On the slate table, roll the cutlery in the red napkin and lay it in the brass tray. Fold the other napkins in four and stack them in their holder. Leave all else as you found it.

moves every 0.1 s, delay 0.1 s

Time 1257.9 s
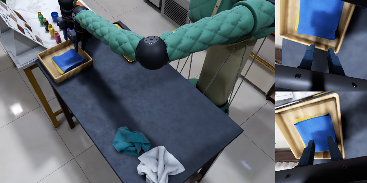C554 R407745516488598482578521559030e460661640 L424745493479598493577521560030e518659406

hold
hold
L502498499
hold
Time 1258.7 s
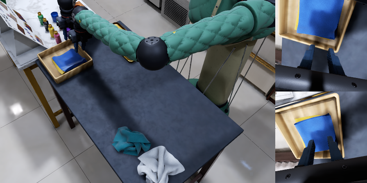C554 R407745516488598482578521559030e460660640 L424745493480598493578521560030e518659405

R509492485503498499500 L511492478500503498500
R512490478504497498500 L516490468501504497500
R515489473505495498500 L520488459501506495500e517497471
R516488469505494498503 L522488454501507495500e519497469
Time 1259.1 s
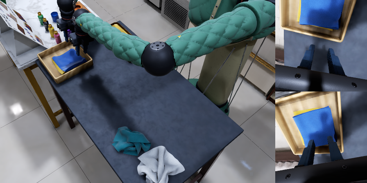C554 R411742507491599486576516563030e455659632 L430741480483598495582517555030e525657394

R517488468505493498500 L523488454500508495500
R517490468505493498500 L523491454500508495503
R517491467505492498500 L524492453501508495500
R517491465504491498500e485497458 L524493452501509495500e525498472
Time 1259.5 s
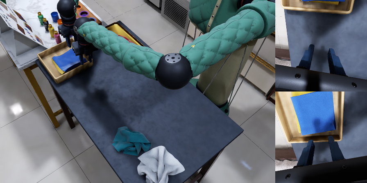C554 R417738494495600493569508572033e449657618 L439738461490599497589510545033e537655378

R518492464504490498500e486496457 L523494452501509495500e524497475
R518492464504490498500e487498456 L523494452500510496500e527500474
R518494463503489498500e489500455 L524496451500510496500e528504474
R518495462503488499500 L524497451500511496500e528503476
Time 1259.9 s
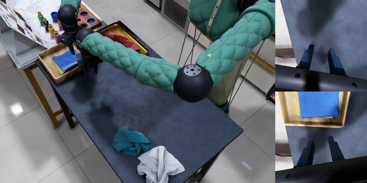C554 R424736478499600498558503582033e445654602 L448736440496600499595505532033e550653365

R518496462502488499500 L523498452500511497500e527504478
R518496461501487499500 L523498452500511497500e526504480
R518498460501487500500 L523499453500512497500e528504480
R519501459500486500500 L524503452500513498500e528505481
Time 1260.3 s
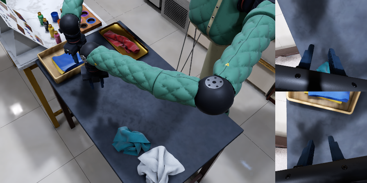C554 R431735462500600500541500591033e442654586 L458736420500600500599500516033e563653355

R518501458500484500500 L523508453500513498500
R518504459500483500500 L522515454500513498500
R518506460500482500500 L521521457500514498500
R515507462499482500500 L519524459500514499500e519515490
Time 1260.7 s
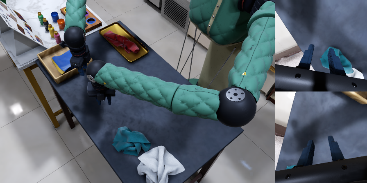C554 R438737445500600501518499598033e441655569 L466742401502600500600498496033e576656347

R515509462499482500500 L519528461500514499500e516514492
R514509464500482500500 L517529464499513499500
R512508468500483500500 L515527469499512499500
R510507474499486501500 L512523474500511500500
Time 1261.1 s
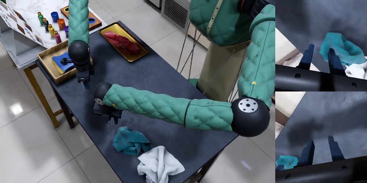C554 R444742427501600501490499599033e442659553 L474756383504600499597496474033e585661343

R508506483499490501500 L509516484500508500500
R505503490499494500500 L506510491499504500500
R502500496500497500500 L502503497499502500500
R500499500500499500500e502504491 L501500500
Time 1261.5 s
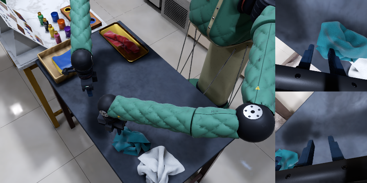C554 R446744423500600501481499598033e443661547 L476761379504600499595496469033e588663342

Re502503492
hold
R501499501
hold
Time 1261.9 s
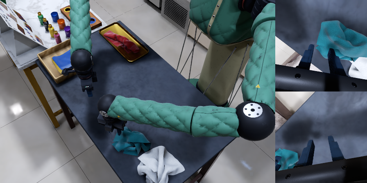C554 R446744423500600501481499598033e444660547 L476761379504600499595496468033e588662342

hold
R500497502 L500497502
R499498504 L499498503
hold
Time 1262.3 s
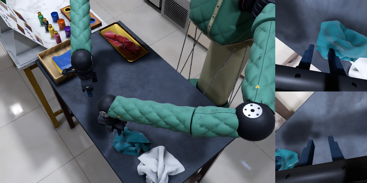C554 R445744423500600501481499598033e443660547 L476760379504600499595496468033e587662342

L500498502
hold
hold
L501501501
L501504502
